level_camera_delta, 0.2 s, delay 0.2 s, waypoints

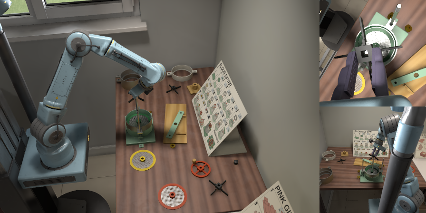R -136 899 1112, -44 82 36, 62 0 78, 21. Camera 1153, -2 67 75, 100 4 0

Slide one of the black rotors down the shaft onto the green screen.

R500508498500498500479
